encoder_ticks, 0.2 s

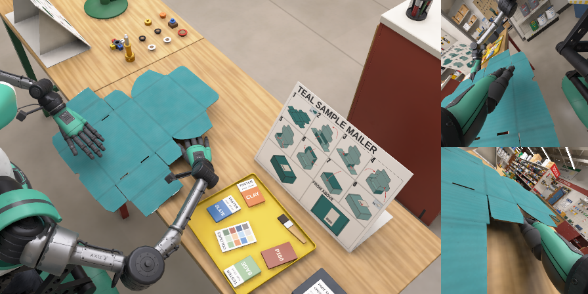R joints 65 43 -60 79 103 -45 -51, 618 -113 784, 13 27 -95, 43 85 30, 28, tips 55 104 74, 27 141 100, 4 153 102, -18 145 97, -39 120 88. L joints 63 88 -69 139 102 -41 -40, 341 147 831, 5 -13 -99, -21 97 -13, 29, tips 55 -104 75, 27 -143 97, 4 -154 102, -18 -145 97, -39 -121 88. Torso joints 180. Base. Camera 126 -884 2048, 38 48 -79, 79 -61 0
2786,2535,1366,2947,3222,1531,1471,28,55,104,74,27,141,100,4,153,102,-18,145,97,-39,120,88,2770,3052,1263,3632,3213,1586,1592,29,55,-104,75,27,-143,97,4,-154,102,-18,-145,97,-39,-121,88,180,0,0,2048

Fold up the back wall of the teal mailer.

2785,2535,1366,2948,3222,1531,1471,27,55,104,74,27,140,100,4,153,102,-18,145,97,-40,122,86,2741,3038,1241,3648,3100,1699,1724,29,55,-104,75,27,-143,96,4,-154,101,-17,-145,98,-40,-123,84,180,0,0,2048
